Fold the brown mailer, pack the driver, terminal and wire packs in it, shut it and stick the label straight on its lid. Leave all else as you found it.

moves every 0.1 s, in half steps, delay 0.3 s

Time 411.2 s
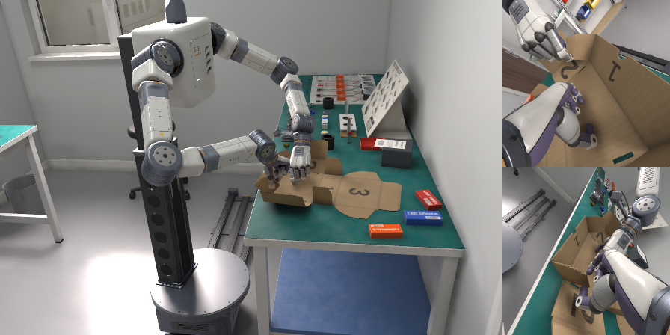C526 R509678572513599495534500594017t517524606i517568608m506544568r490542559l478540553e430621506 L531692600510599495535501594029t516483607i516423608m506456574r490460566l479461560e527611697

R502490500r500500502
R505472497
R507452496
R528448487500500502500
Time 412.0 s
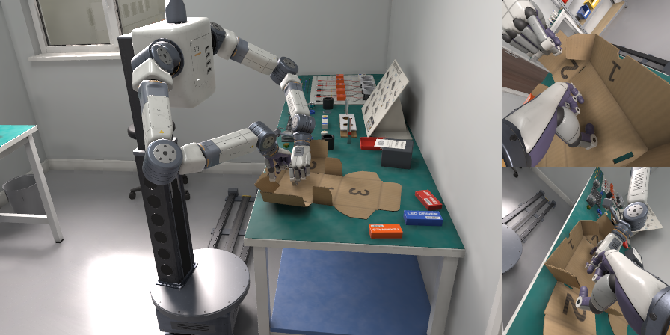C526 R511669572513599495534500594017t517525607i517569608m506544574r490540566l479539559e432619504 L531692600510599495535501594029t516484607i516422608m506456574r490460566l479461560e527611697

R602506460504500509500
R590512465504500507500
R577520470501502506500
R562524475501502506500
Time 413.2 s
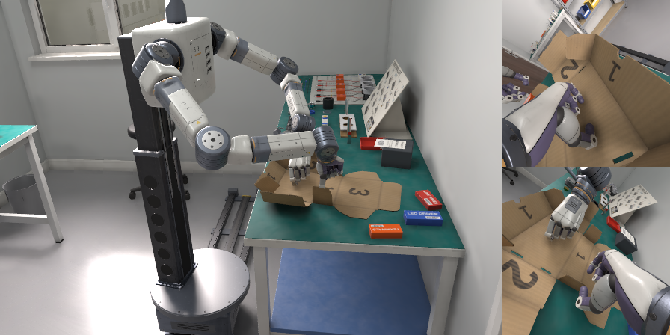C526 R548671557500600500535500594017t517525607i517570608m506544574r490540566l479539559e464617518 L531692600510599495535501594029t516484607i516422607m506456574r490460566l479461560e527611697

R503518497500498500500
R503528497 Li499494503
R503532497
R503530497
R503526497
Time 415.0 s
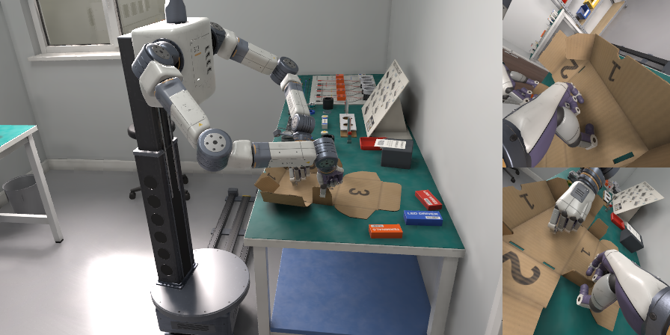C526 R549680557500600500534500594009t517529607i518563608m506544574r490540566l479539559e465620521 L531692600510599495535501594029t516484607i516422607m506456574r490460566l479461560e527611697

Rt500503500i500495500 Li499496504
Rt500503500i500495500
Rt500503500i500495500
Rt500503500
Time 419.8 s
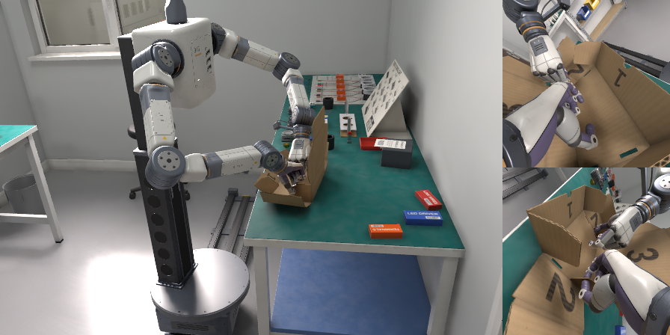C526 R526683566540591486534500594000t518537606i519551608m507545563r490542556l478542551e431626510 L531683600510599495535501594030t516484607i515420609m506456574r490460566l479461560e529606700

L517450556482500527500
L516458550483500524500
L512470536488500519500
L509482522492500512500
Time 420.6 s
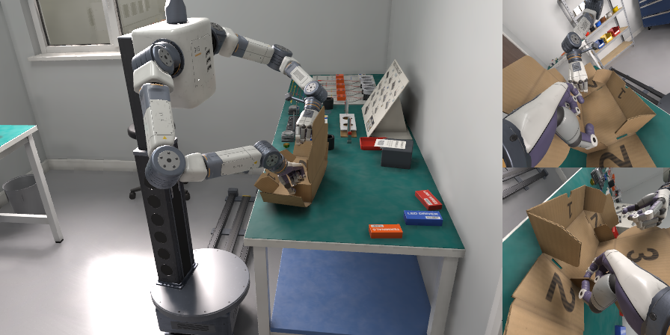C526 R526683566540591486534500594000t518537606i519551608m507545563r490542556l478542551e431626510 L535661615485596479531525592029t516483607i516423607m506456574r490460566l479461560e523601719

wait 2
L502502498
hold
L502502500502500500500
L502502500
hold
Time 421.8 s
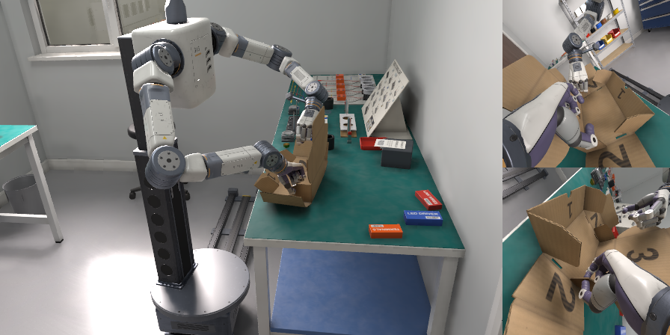C526 R526683566540591486534500594000t518537606i519551608m507545563r490542556l478542551e431626510 L535661616484596479531526592029t516483607i516423607m506456574r490460566l479461560e523601719

Lt526436468i508455485m499397516r493405533l481435537
Lt497444468i509477488m501420487r494404499l479423514
Lt486464477i507491491m501465481r498440477l486440490
Lt485483490i504496495m500490491l497476486
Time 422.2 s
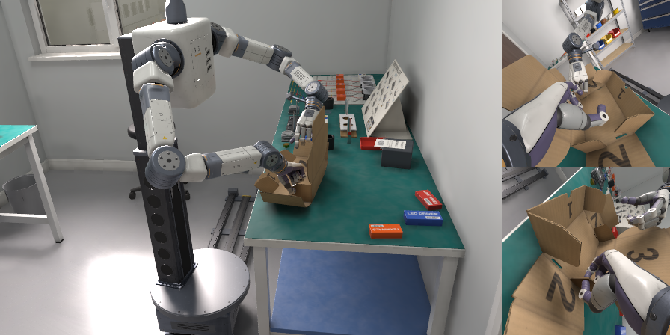C526 R526683566540591486534500594000t518537606i519551608m507545563r490542556l478542551e431626510 L535661616484596479531526592031t561453607i517384614m504432620r488452600l479461577e523601719

Lt492494497m500493493l502491493
L500508502497500505500t496498500i500498498r500498498l501494494
L497518505494498510500e492512502
L494536510489498517500t499501502e484526504
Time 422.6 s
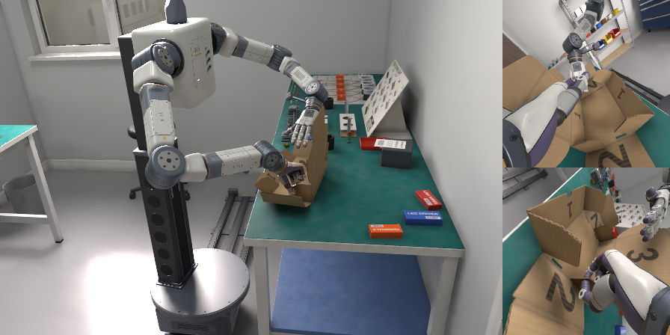C526 R526683566540591486534500594000t518537606i519551608m507545563r490542556l478542551e431626510 L535661616484596479531526592027t560398574i527358599m504352607r483357600l459383591e523601719

L491550514485496524500t500500501r500500499
L488560519482494531500r500501500
L486560520482494531500r500500499
L487560515486494530500t501500500
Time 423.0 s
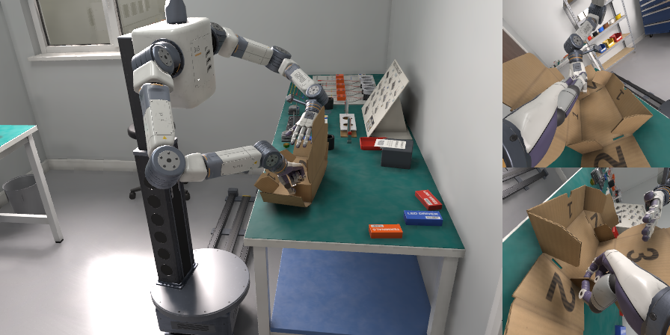C526 R526683566540591486534500594000t518537606i519551608m507545563r490542556l478542551e431626510 L534664617478594475528531591029t556396574i527356596m504347602r482355598l460377585e522604720

L490556510492496528500t499500500
L493548506500498525500t499500500
L495538503502500518500t500500499
L498530500504500509500t499499500e504510481
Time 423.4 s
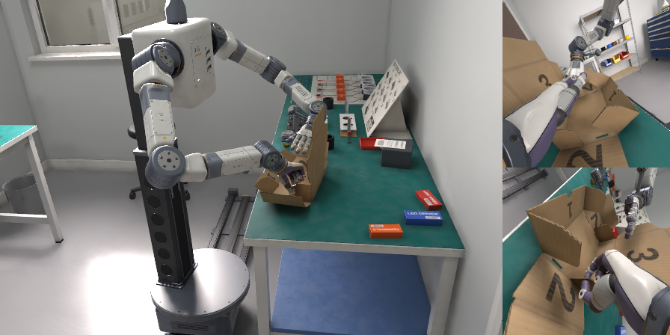C526 R526683566540591486534500594000t518537606i519551608m507545563r490542556l478542551e431626510 L531675620461584463517546587030t556396575i527356597m504347602r482355597l460377585e515615719

L500524500503500503500e503504487
L502520500t498499500
L500520500t501500500
L502518500t501500500
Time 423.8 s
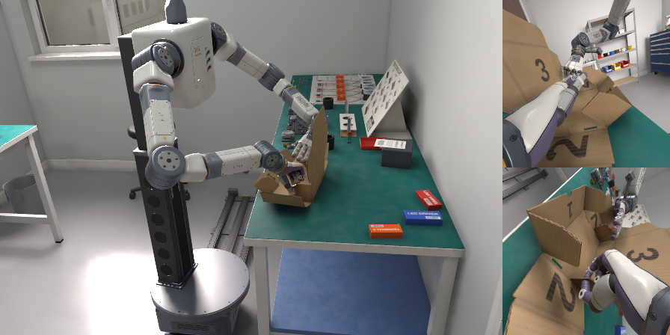C526 R526683566540591486534500594000t518537606i519551608m507545563r490542556l478542551e431626510 L529683621450578463510548587030t557397574i527356597m504347602r482355597l460377585e514620714

L502514500
L500514500t501501500
Lt501500500l499501501
Lt499500500
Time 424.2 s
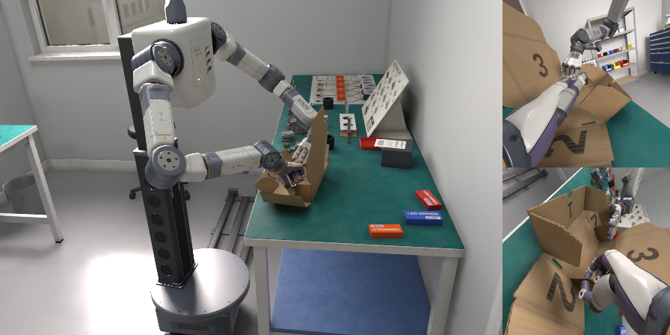C526 R526683566540591486534500594000t518537606i519551608m507545563r490542556l478542551e431626510 L529686621450579463510548587029t556396574i527356597m504347602r482355597l461377585e514621712

hold
hold
Rt500511494i502489492 Ll498501501
Rt500499500i500499500
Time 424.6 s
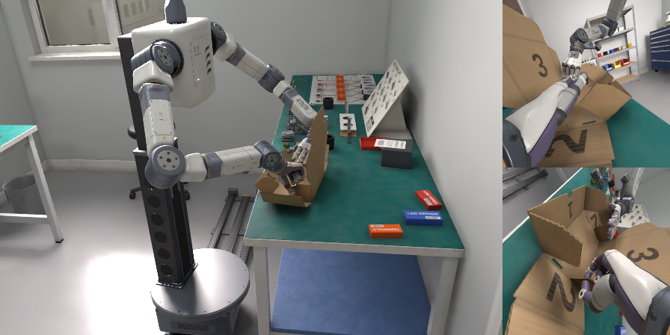C526 R526683566540590486534500594000t518537606i519551608m507545563r490542556l478542551e431626510 L529686621452579463511548587029t555396574i527356597m504347602r482355597l461377584e514621712

Rt500498500i500502500 Ll498501502
Rt500495500i499504500
Rt500491500i498514500m500499503r500499502l500499501
Rt499485501i498518500m500497505r500497503l501497503 Ll499501501
Rt499491501i498514500m500500507r500498506l500498504 Ll500502502
Rt499497500i499506500m500500508r500499504l501498506
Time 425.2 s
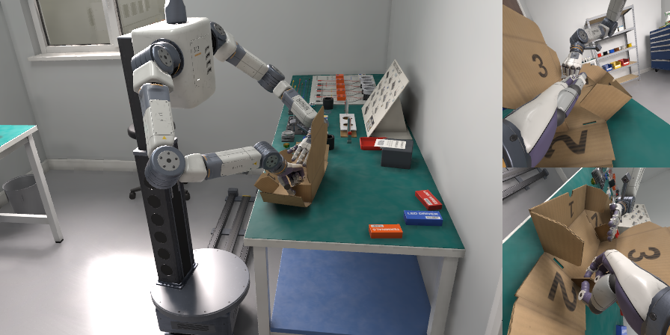C526 R526684566540591486534500594000t518534606i519554608m507545563r490542556l478542551e431626510 L529686621452579462511548587029t555396574i527356597m504347602r482355597l460376585e514621712

Rm499503510r500500503 Ll500501500
Rm499501512r500500502l501500504 Ll500501501
R505504495m499501512r500500502
R505500493m500501511r500500502l500500502 Ll500502502
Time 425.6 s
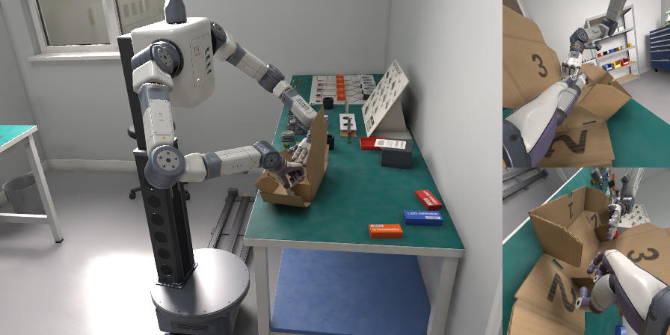C526 R526683566540591486534500594017t517524607i517569608m507543567r490540561l478539556e431626510 L529686621452579463511548587029t555396574i527356597m504347602r482355597l460378586e514621712

R505488493499500504500m500501509r500500502 Ll499501501
R505470493501500506500r500500502
R503452497505500513500m500501505r500500502
R498438500507500523500m500499496 Ll499501501
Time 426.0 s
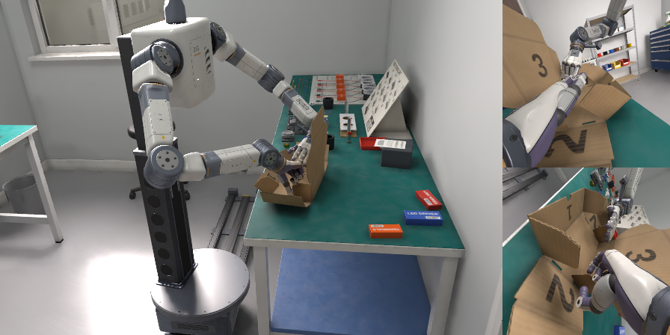C526 R525681567540591486534500594017t517525606i517569608m506544576r490540564l479539559e431625509 L529686621452579463511548587029t555396574i527356597m504347602r482355597l460378586e514621712

R483442506509500529500m500499493
R460462513510500524500
R435480519509500521500m500500497
R421490522506500517500m500500499
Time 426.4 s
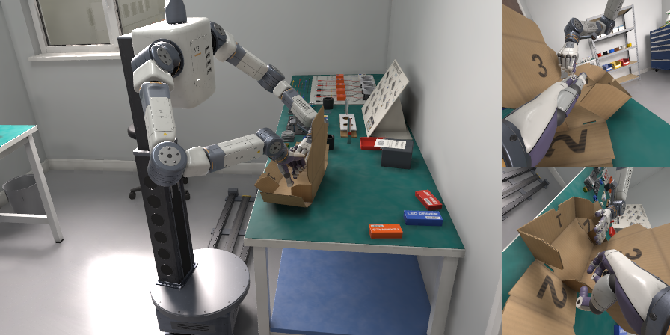C526 R524672566530595489534500594017t517525606i517569608m506544580r490540566l478539559e434622507 L529686621452579463511548587029t555396574i527356597m504347602r482355597l460377585e514621713

R425494523503500514500 Ll499501502
R441500520502500510500
R464500512504500507500 Ll500501501
R485500506 Ll500503503
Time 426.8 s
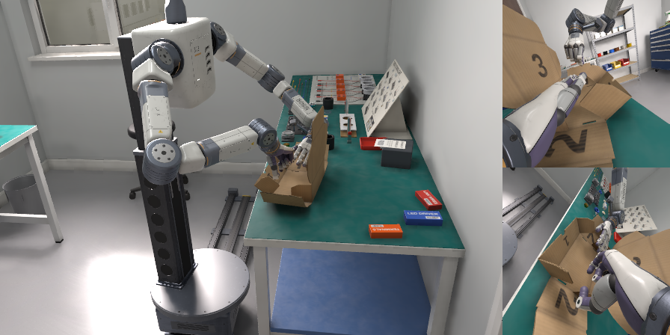C526 R511667570517598494534500594016t517525606i517569608m506544575r490540566l478539559e431619504 L529686621452580463511548587029t555396574i527356597m504347602r482355597l460378585e514621713

Ll499501501
hold
R504502499 Ll498498497
Ll499499498
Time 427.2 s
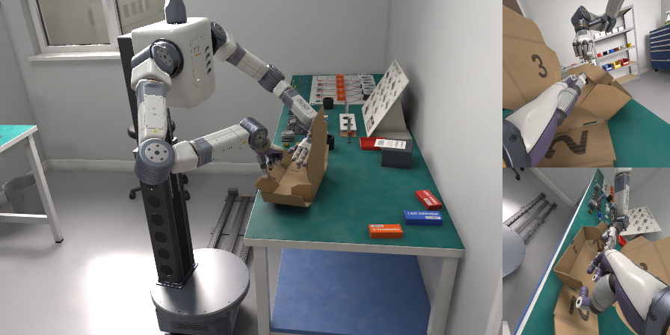C526 R504667573513599496534500594016t517525606i517569608m506544575r490540566l478539559e427618503 L530686620452580463512548587029t555396574i527356597m504347602r482355597l461379588e514621712

Ll499500498
R502506500 Ll499499498
R500512502 Ll499499497
R499522504 Ll499499497
R501528504 Ll499499496
R500532502 Ll499499496
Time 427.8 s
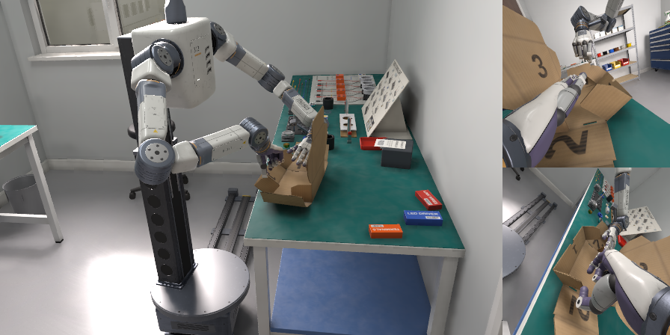C526 R504667573513599496534500594016t517525606i517569608m506544574r490540566l478539559e427618503 L530686620452580463512548587029t555396574i527356597m504347602r482355597l460378587e514621712

R500530500 Ll499499496
R502524500 Ll499500497
R502516500 Ll499500498
R502510500 Ll499500500
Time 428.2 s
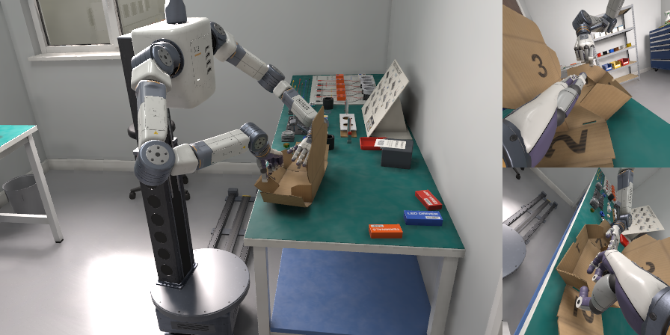C526 R503672573513599496534500594016t517525606i517569608m506544574r490540566l478539559e426619504 L529687621452580463511548587029t555396574i527356597m504347602r482355597l460377584e514621712

L500508500l499500501
hold
Ll499501502
Ll499501503
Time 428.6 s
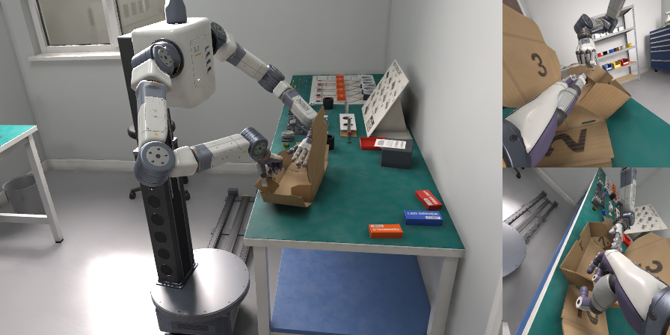C526 R503676573513599496534500594016t517525606i517569608m506544574r490540566l478539559e426620505 L529687621452579463511548587029t555396574i527356597m504347602r482355597l460376580e514621712

Rt501505500i501495500
hold
Ri501495500 Ll499502502
Rt500502500i500495500 Ll499502502
Ri500495500 Ll499502503
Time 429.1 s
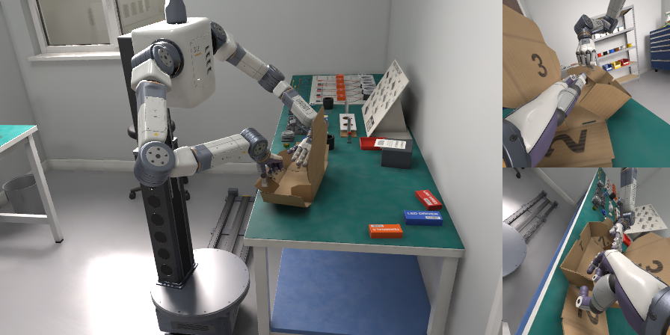C526 R503676573513599496534500594013t517527606i517567608m506544574r490540566l478539559e426620505 L529687621452579463511548587029t555396574i527356597m504347602r482355597l460376582e514621712

Rt500501500i501495500 Ll499502503
Rt500503500i501495500
Rt500504500i501495500 Ll500502503
Rt500504500i500495500 Ll500502503
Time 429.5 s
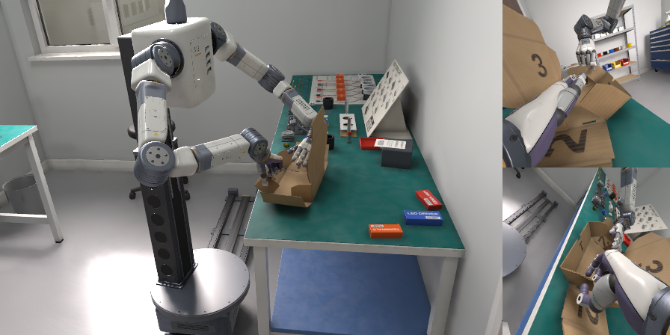C526 R503676573513599496534500594007t518530606i518561608m506543574r490540566l478539559e426620505 L529686621452579463511548587029t555396574i527356597m504347602r482355597l460376584e514621712

Rt500503500i500495500
Rt500503500i500495500
Rt500503500 Ll499501501
Rt500503500 Ll499501501
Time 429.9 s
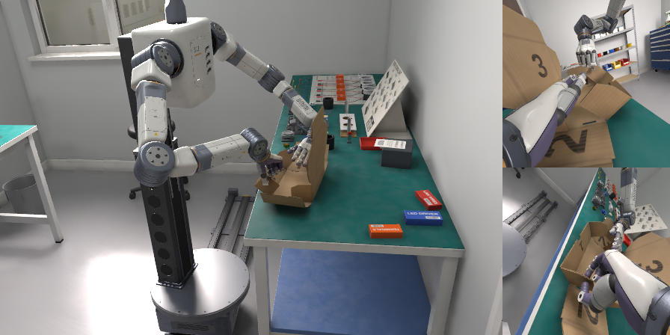C526 R503676573513599496534500594000t518534606i519555608m506543574r490540566l478539559e426620505 L529686620452580463511548587029t555396574i527356597m504347602r482355597l460377586e514621712

Rt500502498i501496497
Rt501510493i502489492m500500497r500501498l501501498
Rt502517488i504482486r500500497 Ll499501501
R504502499t503520487i504481485m500500497l501500497 Ll499500500
R508502498i504480484m500500497r500500497l500500498
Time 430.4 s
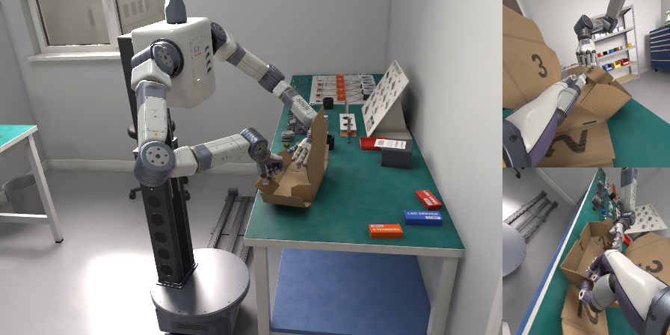C526 R503676573513599496534500594000t518537607i519552608m506543574r490540566l478539559e426620505 L529686621452580463512548587029t555396574i527356597m504347602r482355597l460378586e514621712

R514502497498500498500t503520487m500500497r500500497l500500498
R523504495497500497500m500500497l500500498 Ll499502501
R531506491497500497500m500500497r500500497l500501498
R535510490499500494500 Ll499501501
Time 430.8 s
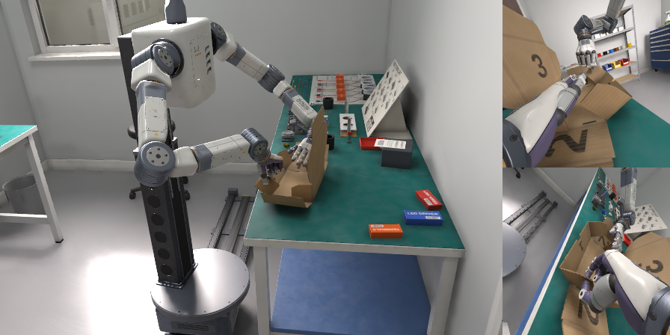C526 R504676573513599496534499594000t518537606i519551608m506544571r491540563l479539557e426621505 L529686621452580463512548587029t555396574i527356597m504347602r482355597l460377585e514621712

R534512488496500491500m500500497r500500497l500501498 Ll499501501
R532516488495500489500
R530520489495500489500m500500497r499501498l500501498 Lt501500500l499501501
R528524489495500489500 Ll499501501
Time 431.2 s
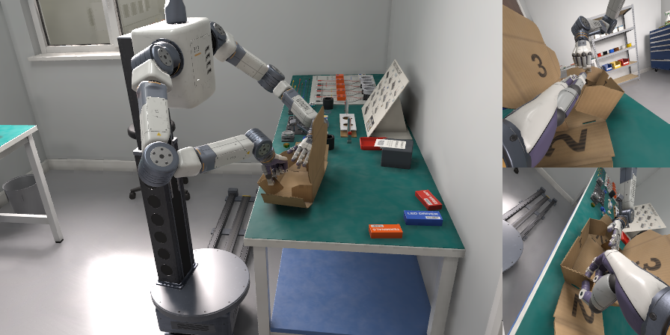C526 R509677572516599494534500594000t518537606i519551608m506544567r491540559l479540554e429621506 L529686621452579463511548587029t555396574i527356597m504347602r482355597l460378585e514621712

R527526492495500489500
R523526493496500491500m500501499r500501499l500500499 L500512502501500506500
R519526494496500493500 L502514502500500502500t499500500l500501502
R513518495499500494500 L504518499499500496500
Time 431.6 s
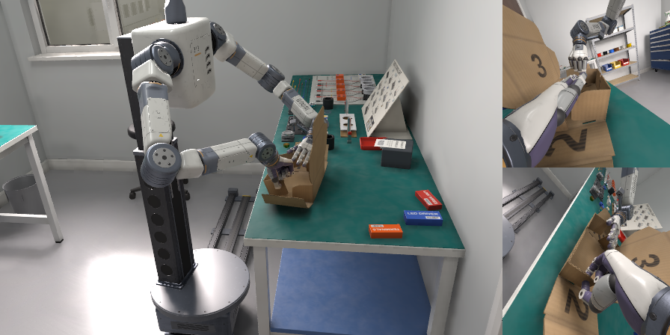C526 R514679570523597492534500594000t518537606i519551608m506544564r490541557l478541552e430623507 L529686621452579463511548587029t556396574i527356597m504347602r482355597l460377585e514621712

R509512496r500502499 L506522499497500488500l500501501
L508524500495500487500
L508524500495500489500l499501501
L506522499496500491500
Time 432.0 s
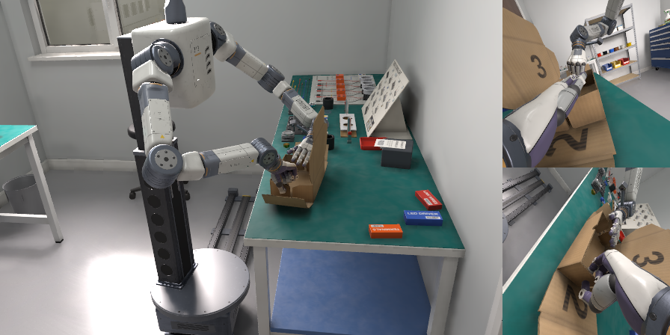C526 R518683568529595490534500594000t518537606i519551608m506545563r490542556l478541551e430624508 L530687620455581462513549586029t555396574i527356597m504347602r482355597l460377585e513622712

L504522499498498492500
L504520499499498494500
L504520501500500498500t499500500l500501501
L502520502500500498500
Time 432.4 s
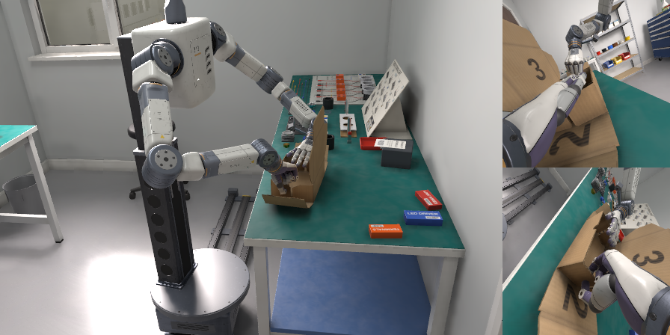C526 R518683568529595490534500594000t518537606i519551608m506545563r490543556l478541551e430624508 L532689620465584458519551584029t555396574i527356597m504347602r482355597l460377585e512623713

L502520502
L500520502t501501502
R502506502
Lt501502503
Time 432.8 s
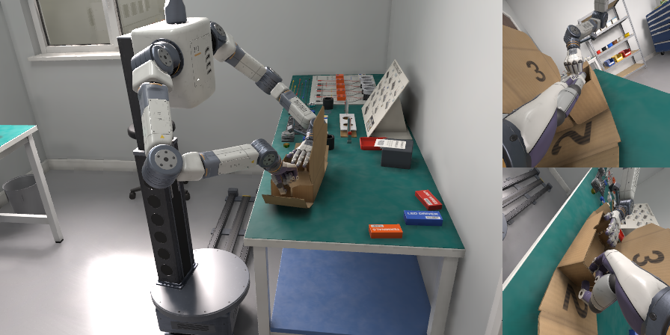C526 R518683568529595490534500594000t518537606i519551608m506545563r490543556l478541551e430624508 L533690619470584456522551583028t554395573i527356597m504347602r482355597l460377586e511624713

hold
Lt499502504
Rt501511494i502489493 Ll499500500
Rt500499500i500499500
Rt500498500i500502500
Rt500496500i499504500 Lt499501503
Rt500491500i498514500m500500502r500499502l500499501
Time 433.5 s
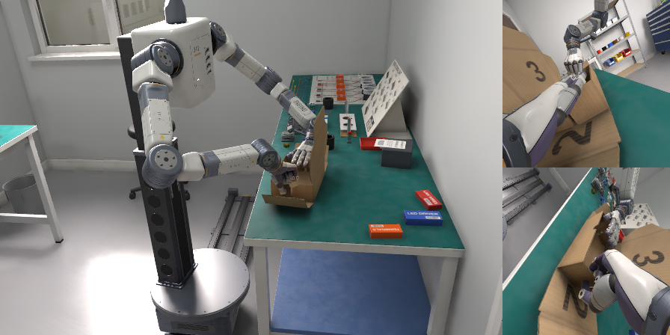C526 R518683568529595490534500594000t518537606i519551608m506545563r490543556l478541551e430624508 L533690619470585456522551583029t556396574i527356597m504347602r482355597l460377585e511624713

Rt499484501i498518500m500497505r500496504l501497503 Ll500501501
Rt499490500i499514500m500499510r500499505l501498505
Rt499497500i499507500r500499503 Lt499501503
Rm500500509r500501505
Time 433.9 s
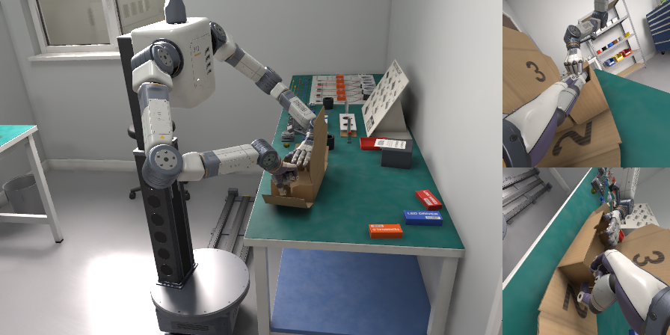C526 R518683568529595490534500594006t518530606i518559608m506545563r490543557l478541552e430624508 L533690619470584456522551583030t557397574i527356597m504347602r482355597l460377585e511624713

Rm500502512l500500502
R498506500m500502512 L500520500502500500500t499502503
R496498501r500500502l500500502 Lt499501503
R496480501499500504500m499502507 L497518497t498501503
